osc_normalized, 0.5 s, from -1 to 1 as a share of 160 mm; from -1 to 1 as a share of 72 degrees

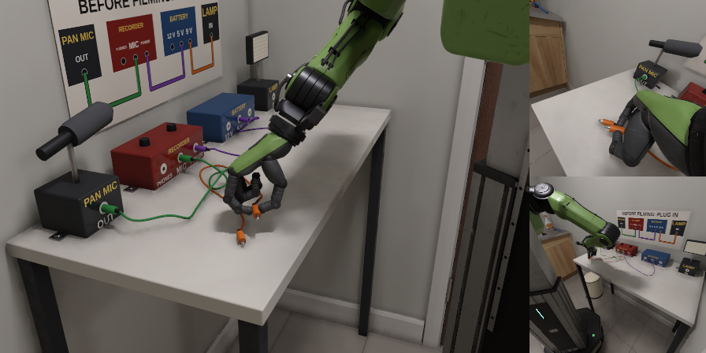R 268 -273 32, 9 27 -96, 90 -43 -4, 1, tips 18 35 106, 18 57 108, 7 45 63, -10 43 56. Base. Camera 568 363 419, -41 -82 -41, -89 46 -2

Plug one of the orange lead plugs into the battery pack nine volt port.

[0.286, -0.373, 0.010, -0.096, -0.010, -0.100, 0.99, -0.001, 0.026, -0.009, 0.005, -0.016, -0.010, 0.000, 0.000, 0.000, 0.000, 0.000, 0.000, 0.000, 0.000, 0.000]
